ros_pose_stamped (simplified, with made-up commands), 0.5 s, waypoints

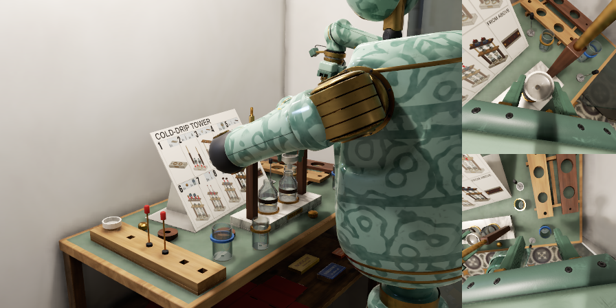R 422 -466 310, 17 0 -98, 0 -100 0, 54. L 420 -217 167, 33 -55 -77, -86 -51 -1, 49. Base. Camera -215 984 564, 55 -79 -27, -82 -57 -2
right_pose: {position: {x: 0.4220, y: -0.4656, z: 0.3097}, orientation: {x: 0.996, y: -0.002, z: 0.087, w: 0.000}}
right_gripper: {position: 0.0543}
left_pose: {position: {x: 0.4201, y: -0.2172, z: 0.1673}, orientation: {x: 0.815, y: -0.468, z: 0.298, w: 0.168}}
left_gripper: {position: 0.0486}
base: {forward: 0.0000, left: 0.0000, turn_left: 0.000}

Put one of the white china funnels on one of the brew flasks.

right_pose: {position: {x: 0.4222, y: -0.4648, z: 0.3099}, orientation: {x: 0.996, y: 0.002, z: 0.091, w: 0.000}}
left_pose: {position: {x: 0.4222, y: -0.2161, z: 0.1427}, orientation: {x: 0.815, y: -0.467, z: 0.298, w: 0.168}}
left_gripper: {position: 0.0389}
base: {forward: 0.0003, left: 0.0002, turn_left: 0.000}
